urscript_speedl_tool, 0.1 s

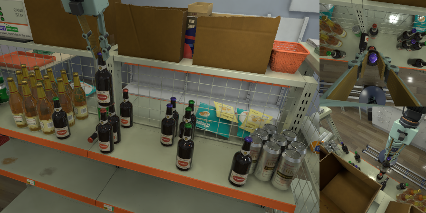R -214 239 827, 9 95 30, 95 1 -33, 29. Base. Camera 1668, 2 49 87, 100 -4 0

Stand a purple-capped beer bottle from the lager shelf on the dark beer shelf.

speedl(in_tool([-0.042, 0.198, 0.017, 0.00, 0.01, 0.03]), a=5)
rq_move(255)
set_base([0.000, 0.000, 0.00])
